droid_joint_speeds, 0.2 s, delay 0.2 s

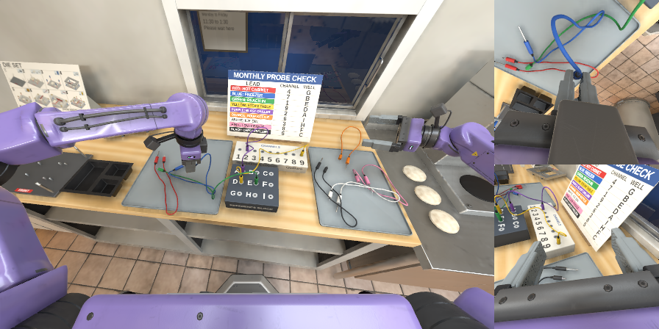R joints 130 83 42 82 10 -70 95, 566 -413 224, 52 81 -28, 85 -46 25, 94. L joints 122 41 67 111 -38 -114 29, 455 181 173, 2 24 -97, -95 -29 -9, 11. Torso joints 826. Base. Head 0 52. Camera 126 0 596, 62 0 -78, 0 -100 0

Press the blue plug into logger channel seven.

[-0.01, 0.00, 0.00, 0.00, 0.00, 0.01, -0.01, 0.00, -0.08, -0.66, 0.09, -0.52, -0.15, 0.53, 0.72, 1.00, 0.005, 0.000, 0.000, 0.00, 0.00, 0.00]
